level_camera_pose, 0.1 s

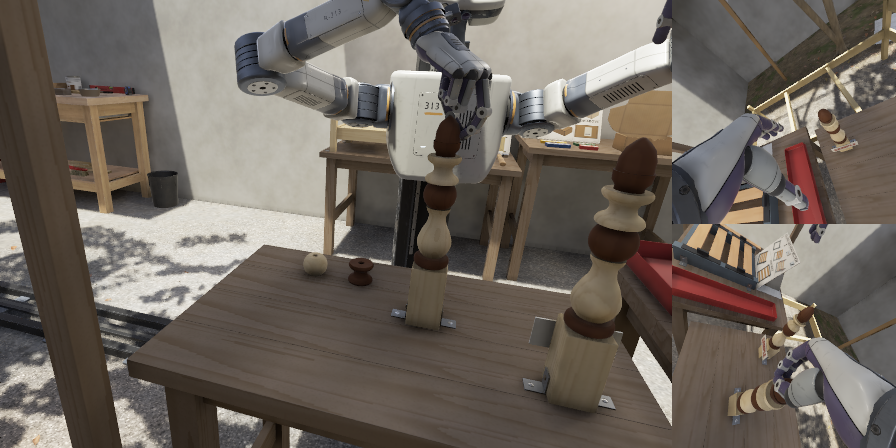R 189 75 635, 2 100 1, 68 -1 -73, 0, tips 21 45 120, 23 57 124, 7 63 126, -10 43 55, -22 42 50. L 444 -66 564, 0 100 0, 8 0 100, 96, tips 15 12 123, 21 -106 124, 4 -106 125, -13 -107 122, -28 -104 102. Base. Camera 1131, 1 35 94, 100 -4 0
R547519409502600501568499427000t500500500i500500500m500500500r500500500l500500500 L611484391500600500508500600096t500500500i500500500m500500500r500500500l500500500 B500500500

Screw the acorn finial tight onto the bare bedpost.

Rt494497501i500499500m500493497
